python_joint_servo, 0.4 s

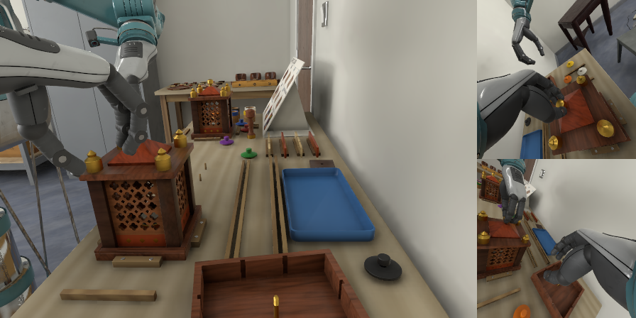R joints 30 65 -43 115 85 -37 -7, 422 -204 1059, 3 35 -94, 74 62 25, 36, tips 15 21 124, 24 72 125, 6 73 125. L joints 63 32 -79 112 64 -57 1, 373 6 1034, 0 0 -100, -25 97 0, 13, tips 15 -32 124, 24 -60 125, 7 -60 125. Torso joints 449. Base. Camera 590 -494 1153, -9 94 -34, 100 8 -5
right.servo_j([0.523, 1.142, -0.745, 2.011, 1.477, -0.653, -0.122])
right.gripper.move(0.036)
right.move_thumb(0.015, 0.021, 0.124)
right.move_index(0.024, 0.072, 0.125)
right.move_middle(0.006, 0.073, 0.125)
left.servo_j([1.091, 0.556, -1.372, 1.957, 1.122, -1.003, 0.019])
left.gripper.move(0.013)
left.move_thumb(0.015, -0.032, 0.124)
left.move_index(0.024, -0.060, 0.125)
left.move_middle(0.007, -0.060, 0.125)
torso.move(0.449)
base.move(0.000, 0.000, 0.000)

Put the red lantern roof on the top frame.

right.move_index(0.025, 0.073, 0.125)
left.servo_j([1.093, 0.556, -1.372, 1.958, 1.124, -1.006, 0.020])
left.gripper.move(0.018)
left.move_thumb(0.015, -0.029, 0.124)
left.move_index(0.024, -0.062, 0.125)
left.move_middle(0.007, -0.062, 0.125)
